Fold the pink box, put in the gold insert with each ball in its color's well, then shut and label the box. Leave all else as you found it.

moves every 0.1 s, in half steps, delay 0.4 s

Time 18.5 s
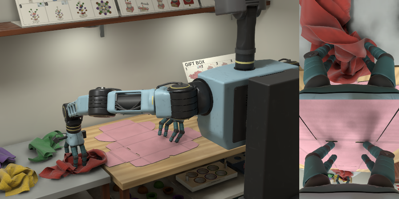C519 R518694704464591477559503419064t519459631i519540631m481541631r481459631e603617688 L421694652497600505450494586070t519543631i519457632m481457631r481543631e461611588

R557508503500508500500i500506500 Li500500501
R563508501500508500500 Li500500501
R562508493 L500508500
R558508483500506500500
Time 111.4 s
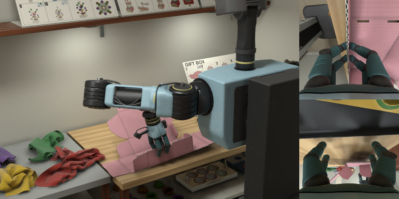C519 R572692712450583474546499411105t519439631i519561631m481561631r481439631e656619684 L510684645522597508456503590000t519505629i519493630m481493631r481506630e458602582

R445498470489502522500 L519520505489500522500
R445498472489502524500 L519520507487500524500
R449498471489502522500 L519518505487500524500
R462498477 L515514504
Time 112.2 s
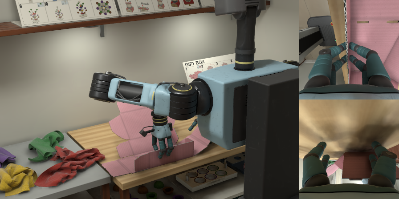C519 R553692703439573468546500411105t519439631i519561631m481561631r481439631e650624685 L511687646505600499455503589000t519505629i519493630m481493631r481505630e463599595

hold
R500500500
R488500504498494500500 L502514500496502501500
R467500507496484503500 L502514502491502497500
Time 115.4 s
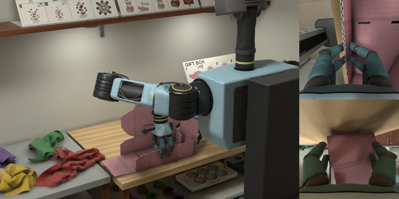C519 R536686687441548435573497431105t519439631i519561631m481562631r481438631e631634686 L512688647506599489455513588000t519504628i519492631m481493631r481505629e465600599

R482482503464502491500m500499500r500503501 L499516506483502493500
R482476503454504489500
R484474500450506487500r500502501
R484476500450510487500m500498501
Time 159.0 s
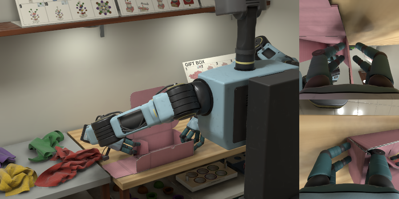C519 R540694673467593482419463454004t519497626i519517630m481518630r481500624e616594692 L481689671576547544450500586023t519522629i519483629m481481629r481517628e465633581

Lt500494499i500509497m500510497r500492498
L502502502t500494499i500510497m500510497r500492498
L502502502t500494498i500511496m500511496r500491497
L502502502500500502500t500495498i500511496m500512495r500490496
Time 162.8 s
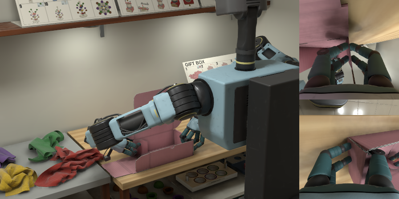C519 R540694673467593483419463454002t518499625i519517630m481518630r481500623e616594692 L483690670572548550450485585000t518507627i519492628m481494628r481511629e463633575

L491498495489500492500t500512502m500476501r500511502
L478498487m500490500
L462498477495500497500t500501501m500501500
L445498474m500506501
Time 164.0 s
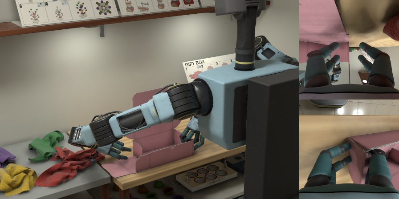C519 R540694673467593483419463454002t518499625i519517630m481518630r481500623e616593692 L468690662574552543450500587047t518532631i519469631m481467631r481532631e463630578

L631468482476500552500i500503501m500503501r500497501
L637466483476500552500t500499501i500502501m500503501r500497501
L637468485476500552500t500487496i500520493m500521493r500479493
L637468485476498552500t500496499i500506499m500506499r500494499
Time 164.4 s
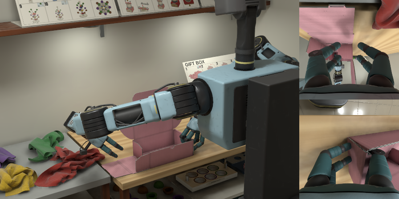C519 R540694673467593483419463454002t518499625i519517630m481518630r481500623e616593692 L463683653559573535450500586034t518526630i519475630m481475630r481525630e457619567

L637470485476498552500t500502502i500495502m500495502r500506502
L635476484476496552500t500506503
L625488485477498550500e530484643
L594518490481498537500
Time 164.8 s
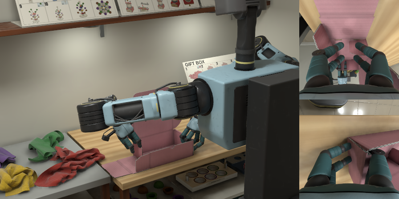C519 R540694673467593483419463454002t518499625i519517630m481518630r481500623e616594692 L484679650534591523450497587018t518519630i519484629m481484629r481516629e456612563

L556548494r500501500
L524572496493500509500m500499500
L508578497t500494500i500505500m500506500r500495500
L502558498
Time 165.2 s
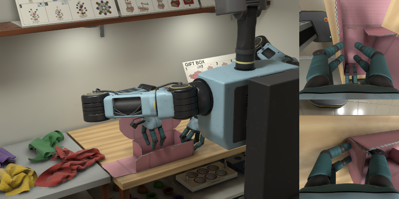C519 R540694673467593483419463454002t518499625i519517630m481518630r481500623e616594692 L505675647506599511450494586024t518520631i519480631m481480631r481520631e458610580

Lt500494500i500505500m500506500r500495500
L500512498t500494500i500505500m500506500r500495500
Lt500494500i500505500m500506500r500495500
Lt500494500i500505500m500506500r500495500
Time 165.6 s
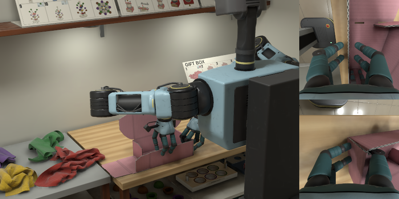C519 R540694673467593483419463454002t518499625i519517630m481518630r481500623e616594692 L512682646496600505450493587025t518520631i519479631m481479631r481521631e462613591

Lt500494500i500505500m500506500r500495500
Lt500499500i500505500m500506500r500495500
Lt500500499i500505500r500495500
Li500505500m500501499r500495500
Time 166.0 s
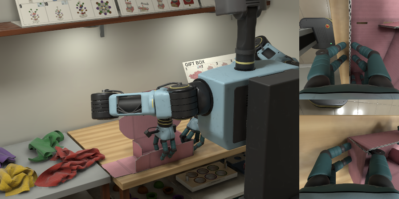C519 R540694673467593483419463454002t518499625i519517630m481518630r481500623e616594692 L512688646496600505451494587008t518511632i519487631m481488631r481514631e462614591

Lt500487494i500514493m500516491r500485492
Lt500477488i500527482m500530480r500471481
L500502500t500472482i500536470m500538469r500462469
L500506500i500536471m500538470r500464471
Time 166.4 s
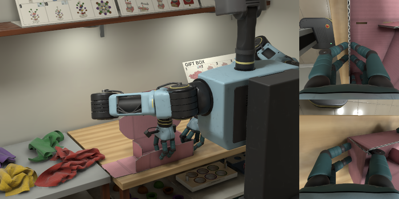C519 R540694673467593483419463454002t518499625i519517630m481518630r481500623e616594692 L512688646496600505451494587001t518509632i519492631m481493632r481509632e462614591

L500510500t500474483
L500510500
Lr500465472
hold
hold
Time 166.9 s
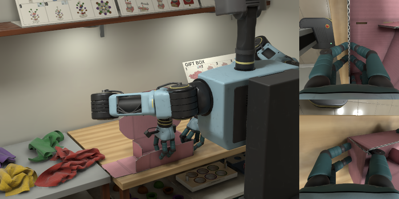C519 R540694673467593483419463454002t518499625i519517630m481518630r481500623e616594692 L512688646496600505451494587000t518506630i519494631m481494631r481507630e462615591

L498510500495500497500
L498512502491500495500
L497512505489500492500
L497514507487500492500
L495514507487498492500
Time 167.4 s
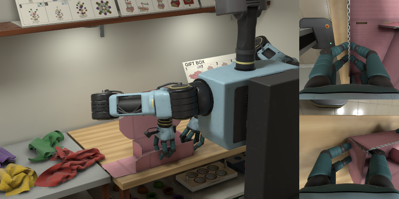C519 R540694673467593483419463454002t518499625i519517630m481518630r481500623e616594692 L512688646496600505451493587000t518506630i519494631m481494631r481507630e462615591

L495514507487498492500
L497514507
hold
L498514502498500498500
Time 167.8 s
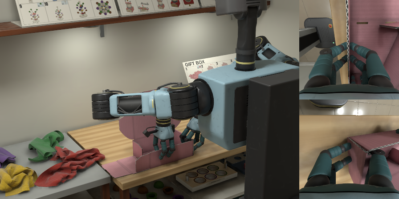C519 R540694673467593483419463454002t518499625i519517630m481518630r481500623e616594692 L512689647500600499451501587000t518506630i519493631m481494631r481506630e462615592

hold
hold
hold
L498512502t500486493i500520488m500522488r500480489
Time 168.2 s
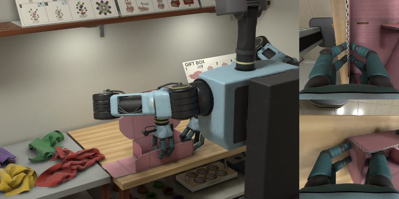C519 R540694673467593483419463454002t518499625i519517630m481518630r481500623e616594692 L511689647503600495450506587000t518505630i519493631m481494631r481506630e463615593

L498510502t500501500i500501500m500499500r500499500
L498508502t500502500i500498500m500498500r500502500
L498500500t500504500i500497500m500497500r500504500
L500470500t500511500i500491499m500490499r500511500
R506518497 L500432500t500523501i500477499m500476499r500523500
R522516509 L500406500t500521501i500478499m500477499r500521500
R539514520e537516506 L500400498502500498500i500486500m500486499r500514500
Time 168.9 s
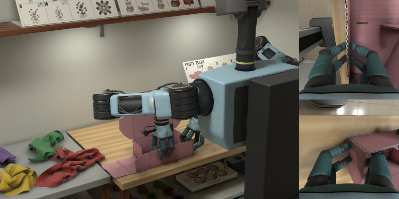C519 R540694673467593483419463454002t518499625i519517630m481518630r481500623e616594692 L511689647503600494450506587000t518507630i519491631m481491632r481507630e463615593

R556512534e564526509 L504428485508500487500m500495500
R565508541499500496500e576532507 L508464472518500475500
R567506542e583534504 L508492462525500466500
R565504543e579532498 L508506456528498459500r500501500
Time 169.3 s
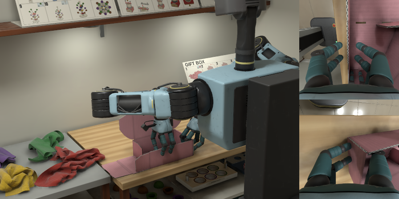C519 R540694673467593483419463454002t518499625i519517630m481518630r481501623e616594692 L511681647503600495450506586038t518527631i519473631m481473631r481525631e462612592

R563502543e578532494 L505512455530498459500
R561500543e575532491 L507520454530498459500
R563498541e571528487 L506534461527498464500
R563496541e567520486 L505550467522500470500
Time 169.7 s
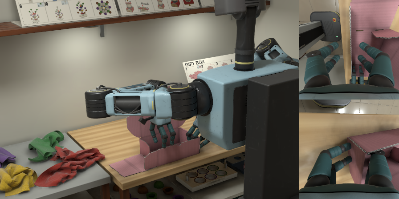C519 R549694679468593482419463453002t518499625i519517630m481519630r481501623e628597693 L512672644514599503451504587047t518532631i519468631m481467631r481531631e458610582

R563494541 L505566479515500480500
R559494542t500514492r500523484 L502568488
R559494542 L501554494
R554494538500502500500t500510494i500473486m500471485r500518488
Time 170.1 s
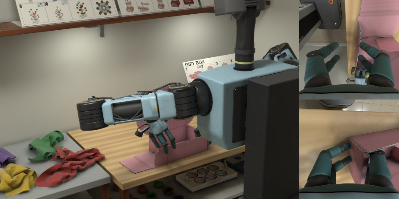C519 R557694685468593482419464453002t518498625i519516630m481518630r481501624e641602691 L513674639533593517450501587048t518532631i519468631m481467631r481531631e456612562

R541496528t500504498i500490496m500489496r500507496
Rt500499500i500501500m500501500r500499500
R509498503t500497501i500503500m500503500r500497501
Rt500495501i500504500m500504500r500495501
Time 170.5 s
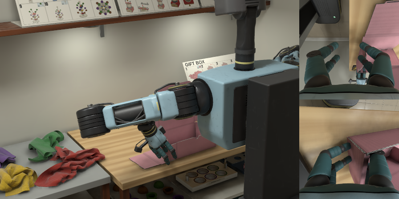C519 R568693693469593482419464454002t518498625i519516630m481518630r481501624e650603689 L514685636543587525451500587048t518532631i519468631m481467631r481532631e457615557

Rt500484503i500508500m500508499r500482504
Rt500483504i500509500m500507500r500476505
Ri500503500m500502500r500483504
Rt500494502i500498500m500497500
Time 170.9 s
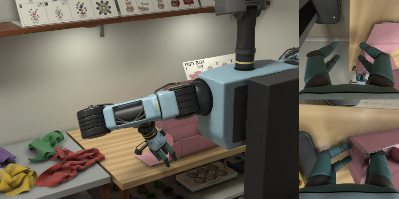C519 R573692697469593482419464454007t518496626i519520631m481521631r481499625e654604687 L514686635543587525450500587048t518532631i519468631m481467631r481532631e457616557

Rt500497501r500497501
Rt500498501r500499501
hold
R502494500
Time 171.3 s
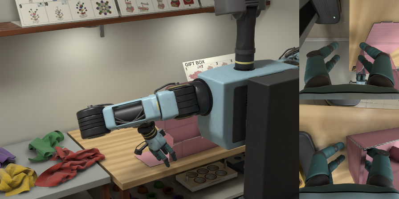C519 R573692697469593483419464454031t518479630i519527631m481528631r481479629e654604687 L514686635543587525450500587048t518532631i519468631m481467631r481532631e457616557

R502464500
R502430498500498500500
R497408496502492500500
R497408490506482497500
R490428485510466497500
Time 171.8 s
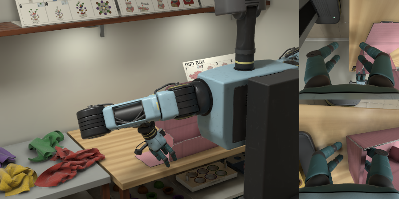C519 R573692697469593483419464454031t518476631i519524631m481524631r481476631e654604687 L514686635543587525450500587048t518532631i519468631m481467631r481532631e457616557

R487450480514452496500e477476510
R482472476517438495500e464478516
R482482472519428495500e460476516
R481490470521424493500e456480517
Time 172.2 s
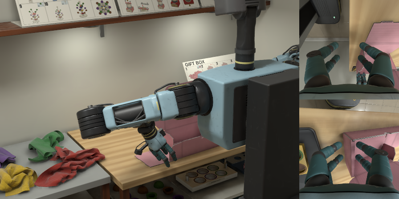C519 R573680696469594483420465451031t518476631i519524631m481524631r481476631e658600685 L514686635543587525450500587048t518532631i519468631m481467631r481532631e457616557

R481494468521422493500
R479496469523422492500
R479496469521422495500
R481496470521422495500
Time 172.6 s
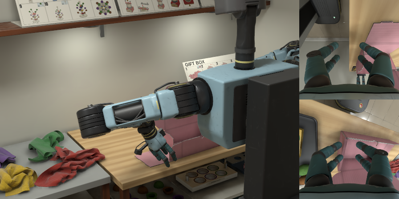C519 R570674693477596483438472426031t518476631i519524631m481524631r481476631e654596687 L514687635543587525450500587048t518532631i519468631m481467631r481532631e457615557

R481496470521424495500
R481498468523424494500
R481498468523422494500
R481496468523422494500e452480505
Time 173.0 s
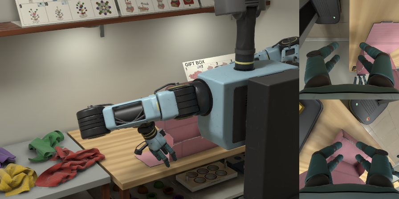C519 R567673688488598487476485404031t518476631i519524631m481524631r481476631e646594689 L514686635543587525450500587048t518532631i519468631m481467631r481532631e457616557

R483496470521426495500
R489496479516448496500
R494498487
R499500494502490500500
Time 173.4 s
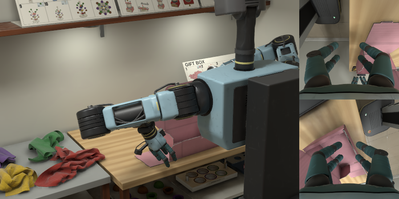C519 R565673685494600495513496401031t518476631i519524631m481524631r481476631e639592691 L514686635543587525450500587048t518532631i519468631m481467631r481532631e457616557

R502500498
hold
hold
hold
